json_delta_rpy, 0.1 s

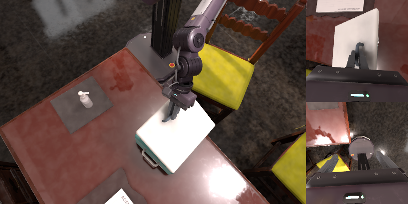R 372 56 369, 0 0 -100, 0 -100 0, 110. L 464 654 279, 43 27 -86, 9 -96 -26, 10. Camera 684 771 997, -26 -26 -93, -77 64 3

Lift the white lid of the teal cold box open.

{"right": {"position": {"x": 0.0, "y": 0.1, "z": 0.0}}, "left": {"position": {"x": -1.6, "y": 14.4, "z": 14.6}, "rotation": {"roll": -0.6, "pitch": -0.1, "yaw": 0.1}, "grip": 0.00}}
